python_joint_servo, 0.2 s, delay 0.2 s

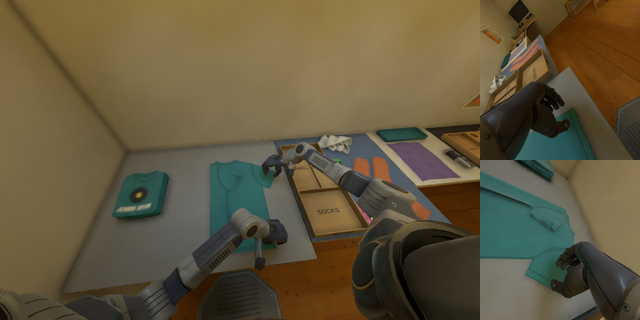R joints 46 60 -92 52 102 -48 -64, 578 -239 53, 0 0 -100, 56 83 0, 29, tips 15 25 124, 21 69 125, 4 69 125, -12 69 121, -28 71 109. L joints -25 10 -33 88 26 -66 -36, 257 -163 53, 0 0 -100, 1 100 0, 29, tips 15 -24 125, 21 -69 126, 4 -69 125, -12 -69 122, -28 -71 109. Torso joints 682. Base. Camera 111 -13 740, 65 -9 -76, -14 -99 0
right.servo_j([0.798, 1.050, -1.607, 0.900, 1.782, -0.846, -1.120])
right.gripper.move(0.029)
right.move_thumb(0.015, 0.025, 0.124)
right.move_index(0.021, 0.069, 0.125)
right.move_middle(0.004, 0.069, 0.125)
right.move_ring(-0.012, 0.069, 0.121)
right.move_little(-0.028, 0.071, 0.109)
left.servo_j([-0.444, 0.176, -0.569, 1.542, 0.457, -1.143, -0.624])
left.gripper.move(0.029)
left.move_thumb(0.015, -0.024, 0.125)
left.move_index(0.021, -0.069, 0.126)
left.move_middle(0.004, -0.069, 0.125)
left.move_ring(-0.012, -0.069, 0.122)
left.move_little(-0.028, -0.071, 0.109)
torso.move(0.682)
base.move(0.000, 0.000, 0.000)

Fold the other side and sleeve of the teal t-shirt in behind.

right.servo_j([0.796, 1.023, -1.583, 0.862, 1.798, -0.846, -1.186])
right.move_thumb(0.015, 0.024, 0.125)
right.move_index(0.021, 0.069, 0.126)
left.servo_j([-0.444, 0.175, -0.569, 1.516, 0.462, -1.119, -0.636])
left.gripper.move(0.030)
